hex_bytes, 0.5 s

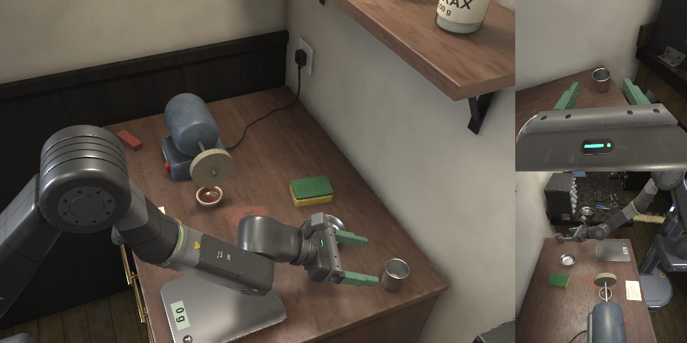R 205 746 542, 93 37 5, 5 1 -100, 82. Camera 1698, 0 68 73, 100 0 0

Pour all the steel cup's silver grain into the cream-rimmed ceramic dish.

7858058808117F87ED412
